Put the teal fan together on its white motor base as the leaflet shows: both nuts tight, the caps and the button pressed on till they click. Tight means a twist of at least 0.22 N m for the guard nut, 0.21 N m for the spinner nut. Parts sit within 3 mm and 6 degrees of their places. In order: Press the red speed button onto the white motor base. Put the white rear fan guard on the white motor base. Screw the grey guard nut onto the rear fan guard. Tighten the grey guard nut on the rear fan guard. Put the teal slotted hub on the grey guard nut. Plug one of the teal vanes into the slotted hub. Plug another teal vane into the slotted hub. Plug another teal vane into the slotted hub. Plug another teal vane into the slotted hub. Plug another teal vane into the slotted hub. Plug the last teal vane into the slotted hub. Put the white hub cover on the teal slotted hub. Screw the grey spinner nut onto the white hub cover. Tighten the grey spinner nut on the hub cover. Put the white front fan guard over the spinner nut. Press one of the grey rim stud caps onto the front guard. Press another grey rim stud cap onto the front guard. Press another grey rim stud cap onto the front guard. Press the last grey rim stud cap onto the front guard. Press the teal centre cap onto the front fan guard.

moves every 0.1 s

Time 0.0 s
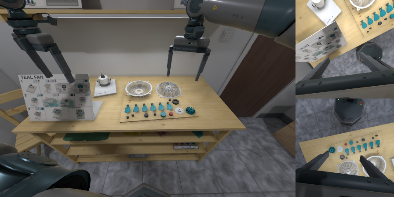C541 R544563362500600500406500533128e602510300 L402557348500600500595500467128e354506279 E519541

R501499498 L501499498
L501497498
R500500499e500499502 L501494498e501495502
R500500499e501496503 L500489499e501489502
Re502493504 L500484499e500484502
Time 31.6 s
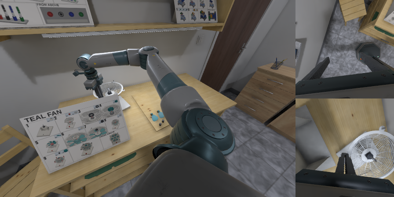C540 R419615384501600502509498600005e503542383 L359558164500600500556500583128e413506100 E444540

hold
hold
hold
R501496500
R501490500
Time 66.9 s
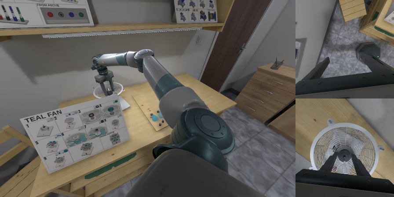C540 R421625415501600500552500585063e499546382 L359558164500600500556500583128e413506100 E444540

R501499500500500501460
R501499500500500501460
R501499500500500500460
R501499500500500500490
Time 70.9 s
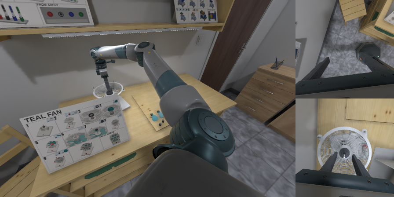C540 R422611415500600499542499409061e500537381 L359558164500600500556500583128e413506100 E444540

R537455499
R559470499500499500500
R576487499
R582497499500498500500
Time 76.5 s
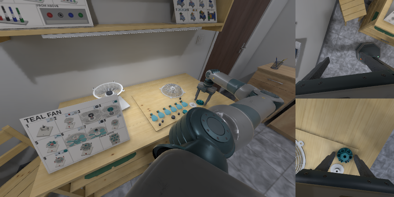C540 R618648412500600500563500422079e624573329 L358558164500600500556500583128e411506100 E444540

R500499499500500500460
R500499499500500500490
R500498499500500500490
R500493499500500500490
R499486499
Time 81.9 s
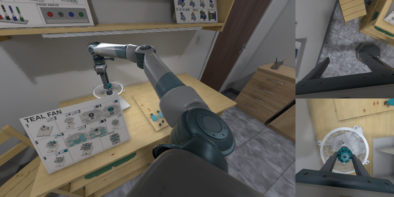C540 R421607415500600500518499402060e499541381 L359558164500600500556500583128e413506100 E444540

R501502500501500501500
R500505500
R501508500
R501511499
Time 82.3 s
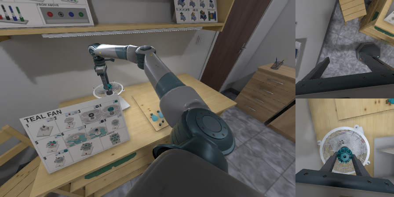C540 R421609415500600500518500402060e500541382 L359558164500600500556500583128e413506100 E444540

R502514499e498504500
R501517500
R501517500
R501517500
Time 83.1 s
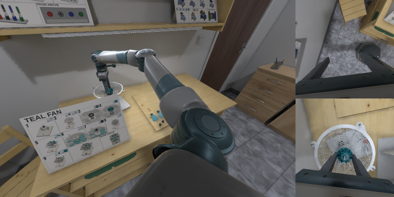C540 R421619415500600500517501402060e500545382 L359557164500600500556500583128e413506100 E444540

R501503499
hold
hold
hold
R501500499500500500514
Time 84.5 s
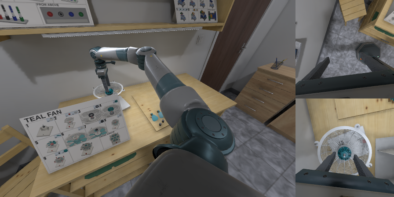C540 R421611415499600501518501402074e501542382 L359557164500600500556500583128e413506100 E444540

R526458488500494500460
R533473486499484499460
R537489485499469499460
R538499484500455498482
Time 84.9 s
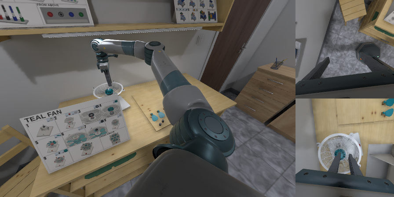C540 R430601411500600501533501405026e512537384 L359557164500600500556500583128e413506100 E444540

R538502484500445499500
R538503484500441498500e537504505
R538503484500439499500e539502503
R537503484500439499500e538504502
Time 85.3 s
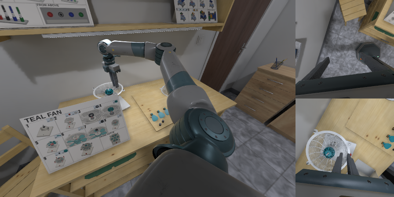C540 R441602406501600502578501438018e526539386 L359558164500600500556500583128e412506100 E444540

R537505484500438499500e539507501
R537505484501438499500
R536506484501438499500
R536507483501439500500
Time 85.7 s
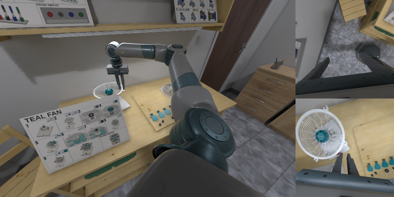C540 R455604400499600504599500513018e540541386 L359558164500600500556500583128e412506100 E444540

R535508483500439500500
R535510484500439500500
R535512484500438500500e537510494
R535513484500438500500e539508492
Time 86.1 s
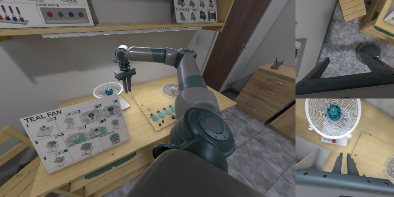C540 R466607395497600503566500575018e553545385 L359558164500600500556500583128e412506100 E444540

R534514484500438501500
R534515484500438501500
R533516484500438501500
R534516484499438500500
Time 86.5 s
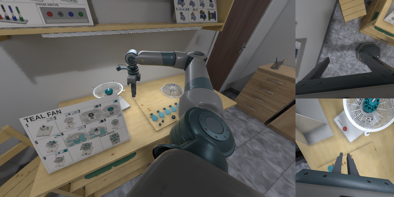C540 R476611391494600501510499600018e566549381 L359557164500600500556500583128e412506100 E444540

R534516483499439500500
R534516483499439500500
R534516483499438501500
R534516484499438501500
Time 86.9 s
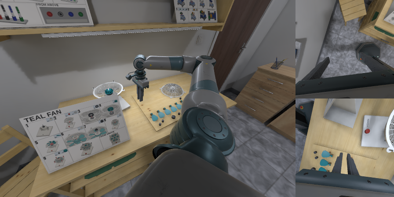C540 R488618384495600496435499576018e576552377 L359557164500600500556500583128e412506100 E444540

R538518483498438500500
R544522480498438500500
R545525480498438499500
R540527482498438499500
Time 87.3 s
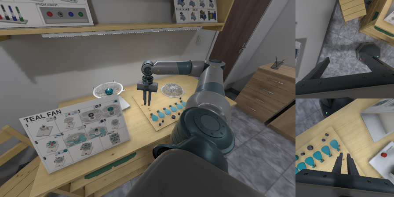C540 R500624379498600493403500523018e587555372 L358557164500600500556500583128e412506100 E444540

R529525487499443499500
R516522493499452500500
R507517497499466500500
R503511499499481500500
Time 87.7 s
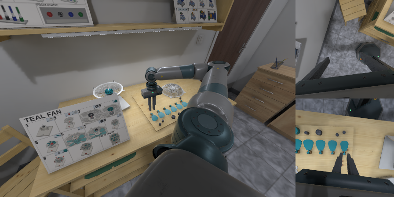C540 R509633376504600492409500458018e590556370 L358557164500600500556500583128e412506100 E444540

R501506499
R501503499
hold
R501500500501500500500
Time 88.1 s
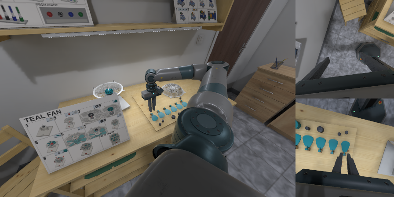C540 R509635375504600491413500451018e589556370 L358557164500600500556500583128e412506100 E444540

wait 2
R501499499500500500500
hold
R501500499
R501505500
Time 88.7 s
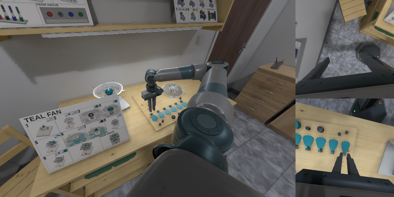C540 R509635375505600492413500451018e589556370 L358557164500600500556500583128e412506100 E444540

R502511499
R502518499
R502521499
R501520499
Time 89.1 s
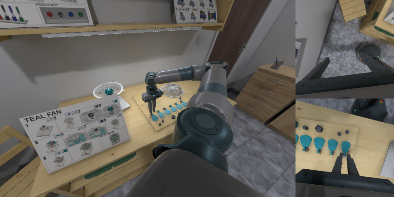C540 R509640375505600492413500451018e589556370 L358557164500600500556500583128e412506100 E444540

R501517500500500500500
R501511499
R501507499
hold
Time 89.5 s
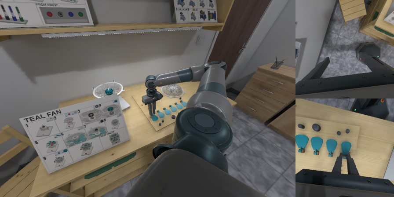C540 R510645375505600492413500451018e588556371 L358557164500600500556500583128e412506100 E444540

R500501500500500500482
hold
hold
hold
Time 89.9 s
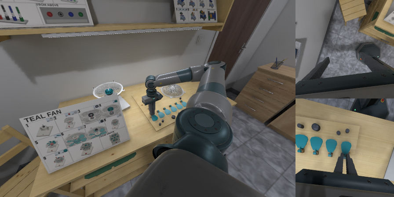C540 R509645375505600491413500451011e588557371 L358557164500600500556500583128e412506100 E444540

R501499500
R501493500
R500486500
R497474501
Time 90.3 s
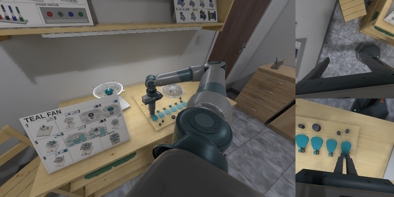C540 R510644375505600491413500451011e588556371 L358557164500600500556500583128e412506100 E444540

R491465503
R481457507500501500500
R469453510500503499500
R456452516499505498500
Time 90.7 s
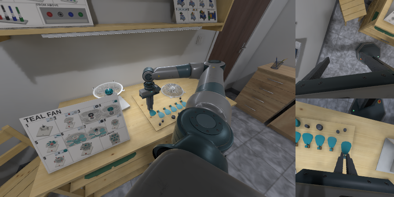C540 R504631378505600491412500453011e584555373 L358557164500600500556500583128e412506100 E444540

R446453519499507498500
R439455522499507498500e436487527 Le500500500
R436456522500508499500
R435457523500508499500
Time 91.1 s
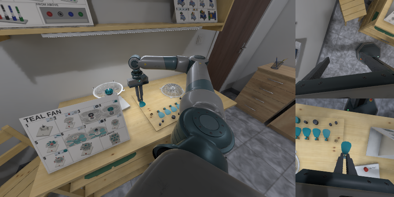C540 R485616384506599489408502460011e565552382 L358557164500600500556500583128e412506100 E444540

R435458523500508499500
R433463524500508498500
R430470525500508498500e421482508
R427478526501508498500e418483503
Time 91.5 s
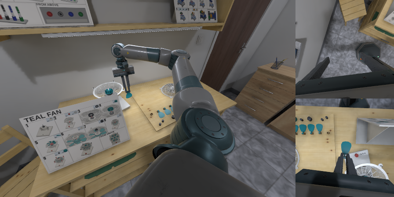C540 R462603393508599487405503469011e540546387 L359557164500600500556500583128e412506100 E444540

R426485527501508499500e417487498
R426490527501508499500e415490492
R427493527501508499500e411493486
R434500524501507500500e416496483
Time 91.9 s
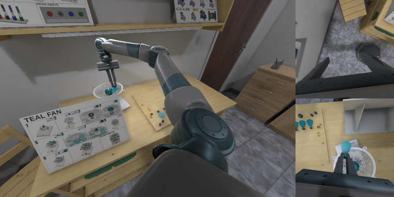C540 R438599402509599485403505477011e512542385 L359557164500600500556500583128e413506100 E444540

R445509520501506500500
R465521513
R482529508
R495530504
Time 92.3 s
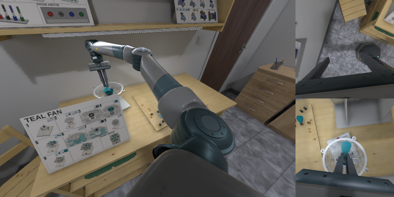C540 R423604407509599485402506483011e494544380 L359558164500600500556500583128e413506100 E444540

R501525502
R502517501
R502511500
hold
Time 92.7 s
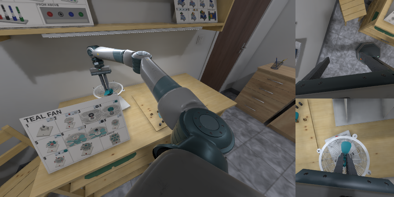C540 R422611407508599486402506483011e494548380 L359557164500600500556500583128e413506100 E444540

R501502500
hold
R501500500
hold
hold
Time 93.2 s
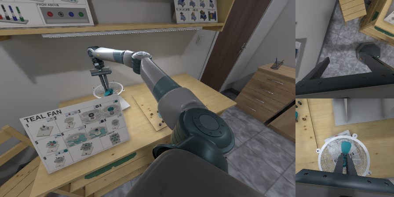C540 R422612407508599486402505483011e494548380 L359557164500600500556500583128e413506100 E444540

R501501499
R502502499500500499500
R502505499
R502507499
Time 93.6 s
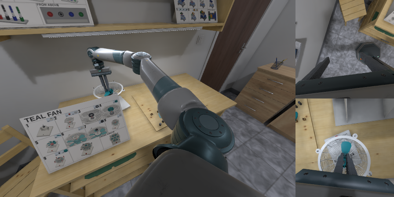C540 R422613407509599486402506483011e494548380 L359557164500600500556500583128e413506100 E444540

R501508500
R501508500
R501507500
R501506500
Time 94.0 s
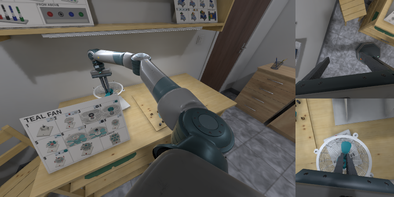C540 R422616407509599486402507483011e493550380 L359557164500600500556500583128e413506100 E444540

R501504500
R501503500
hold
hold
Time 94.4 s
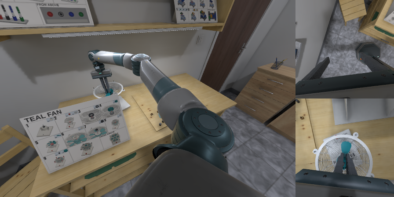C540 R422617407509599486402507483011e493551380 L359557164500600500556500583128e413506100 E444540

hold
R502499499500500501510
R502499499500500500508
hold
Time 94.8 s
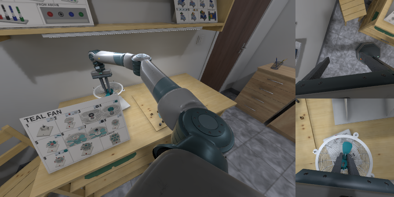C540 R422617407509599486402506483019e494551380 L359557164500600500556500583128e413506100 E444540

hold
R501498500
R501493500
R501486500
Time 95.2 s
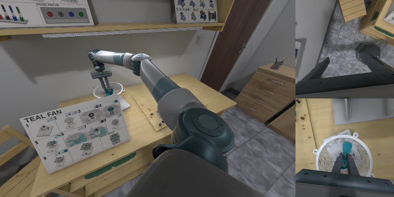C540 R422617407509599486402507483019e493550380 L359558164500600500556500583128e413506100 E444540

R504474499
R509465497
R524464494500499501500
R541469490501497501500
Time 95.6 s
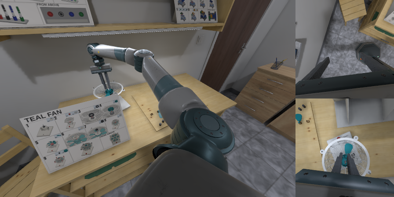C540 R427606406509599486402506482019e497546381 L359558164500600500556500583128e413506100 E444540

R559483486501496501500
R571496483500495501500e578501515
R577507482499494501500e582506511
R578513481499494501500e581509506
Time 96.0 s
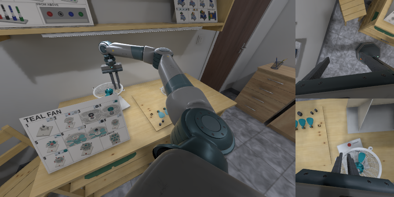C540 R448604401508599488403505476019e522545386 L359557164500600500556500583128e413506100 E444540

R577518481499494501500e579513501
R577521480500494501500e578514496
R577523480500494501500e576515491
R577525480500493501500e575514486
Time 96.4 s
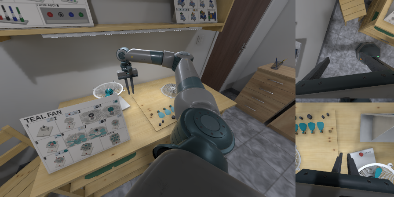C540 R473611395507599490405504470019e549549386 L359558164500600500556500583128e412506100 E444540

R577525481499493501500e574513481
R576525481499493501500
R576525481499494501500
R574525481500494501500
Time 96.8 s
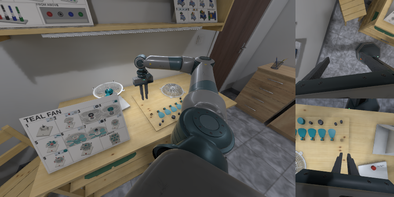C540 R498620389506599491407502462019e574553378 L359557164500600500556500583128e412506100 E444540

R570524482500494501500
R563523483500494501500
R551523486500494501500
R538523489500494501500e532503475
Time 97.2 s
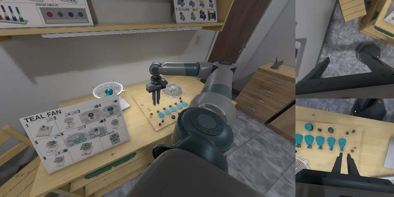C540 R517627384505599491410501457019e594555366 L358557164500600500556500583128e412506100 E444540

R523522494500495501500e518503485
R511519497500496500500e508503493
R504514499500497500500
R501508499
